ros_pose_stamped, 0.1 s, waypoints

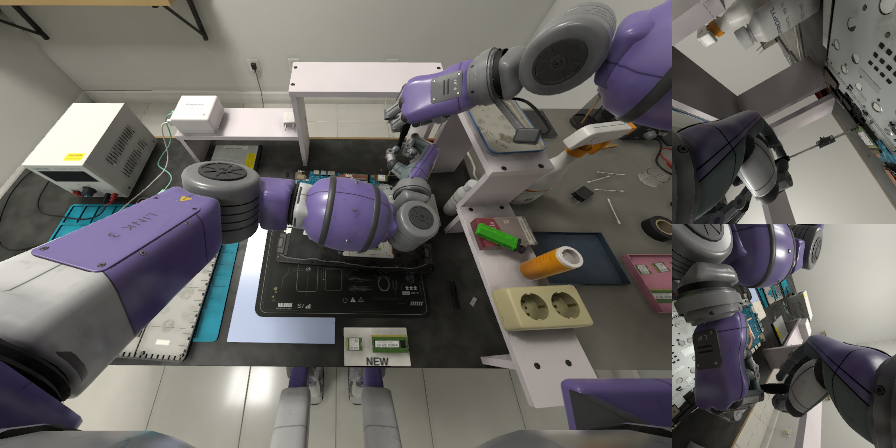R 537 -140 204, 59 2 -81, -5 100 -1, 20, tips 15 30 124, 23 64 125, 6 65 125, -10 40 65. L 549 -136 139, 90 43 -11, -44 89 -9, 0, tips 17 -38 105, 19 -55 109, 7 -44 63, -10 -43 56. Base. Head 0 63. Camera 164 0 502, 46 0 -89, 0 -100 0
right_pose: {position: {x: 0.5366, y: -0.1402, z: 0.2039}, orientation: {x: -0.027, y: 0.951, z: 0.002, w: 0.308}}
right_gripper: {position: 0.0197}
right_thumb: {thumb_x: 0.0150, thumb_y: 0.0296, thumb_z: 0.1238}
right_index: {index_x: 0.0232, index_y: 0.0641, index_z: 0.1249}
right_middle: {middle_x: 0.0058, middle_y: 0.0646, middle_z: 0.1248}
right_ring: {ring_x: -0.0102, ring_y: 0.0404, ring_z: 0.0653}
left_pose: {position: {x: 0.5493, y: -0.1358, z: 0.1390}, orientation: {x: -0.198, y: 0.718, z: 0.120, w: 0.657}}
left_gripper: {position: 0.0000}
left_thumb: {thumb_x: 0.0170, thumb_y: -0.0380, thumb_z: 0.1055}
left_index: {index_x: 0.0187, index_y: -0.0554, index_z: 0.1086}
left_middle: {middle_x: 0.0065, middle_y: -0.0445, middle_z: 0.0631}
left_ring: {ring_x: -0.0101, ring_y: -0.0434, ring_z: 0.0560}
base: {forward: 0.0000, left: 0.0000, turn_left: 0.000}
head: {pan: -0.001, tilt: 1.099}

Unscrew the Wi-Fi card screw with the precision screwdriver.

right_pose: {position: {x: 0.5352, y: -0.1392, z: 0.2039}, orientation: {x: 0.132, y: 0.942, z: -0.042, w: 0.305}}
right_gripper: {position: 0.0200}
right_thumb: {thumb_x: 0.0150, thumb_y: 0.0286, thumb_z: 0.1248}
right_middle: {middle_x: 0.0058, middle_y: 0.0642, middle_z: 0.1248}
right_ring: {ring_x: -0.0102, ring_y: 0.0407, ring_z: 0.0652}
left_pose: {position: {x: 0.5497, y: -0.1360, z: 0.1354}, orientation: {x: -0.196, y: 0.719, z: 0.120, w: 0.656}}
left_thumb: {thumb_x: 0.0220, thumb_y: -0.0631, thumb_z: 0.0865}
left_index: {index_x: 0.0257, index_y: -0.0279, index_z: 0.0843}
left_middle: {middle_x: 0.0066, middle_y: -0.0446, middle_z: 0.0631}
left_ring: {ring_x: -0.0100, ring_y: -0.0426, ring_z: 0.0559}
base: {forward: 0.0003, left: 0.0000, turn_left: 0.000}
head: {pan: -0.002, tilt: 1.097}
